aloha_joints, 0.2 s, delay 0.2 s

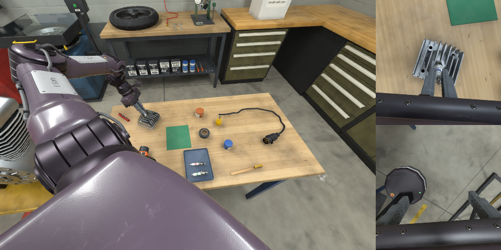R joints 31 122 -28 122 -82 26 108, 299 -464 287, 0 0 -100, 0 -100 0, 110. L joints -5 95 -29 66 -59 43 16, 326 607 80, 16 -40 -90, -82 -56 11, 11. Torso joints 835. Base. Head 43 53. Camera 107 50 658, 44 42 -80, 69 -73 0
[-0.093, 1.656, -0.502, 1.151, -1.037, 0.753, 0.276, 0.10, 0.547, 2.122, -0.480, 2.130, -1.423, 0.462, 1.888, 1.00, 0.835, 0.000, 0.000, 0.000, 0.755, 0.919]

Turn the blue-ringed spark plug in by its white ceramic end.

[-0.281, 1.773, -0.522, 1.227, -0.727, 0.863, -0.371, 0.00, 0.542, 2.120, -0.474, 2.129, -1.425, 0.462, 1.890, 1.00, 0.835, 0.000, 0.000, 0.000, 0.755, 0.919]
